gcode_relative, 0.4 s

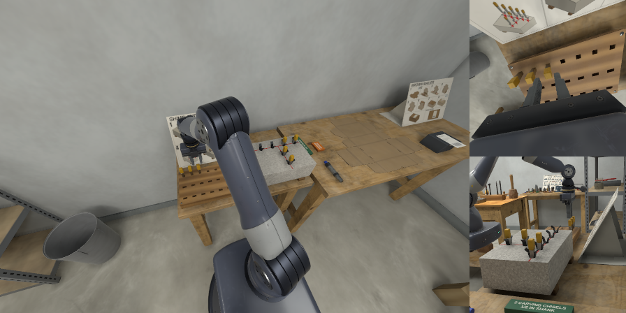R 569 175 96, 0 1 -100, -1 -100 -1, 28. Base. Camera 18 133 699, 65 -19 -74, -27 -96 0

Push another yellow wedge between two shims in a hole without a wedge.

G91 G1 X0.4 Y-1.1 Z-0.4
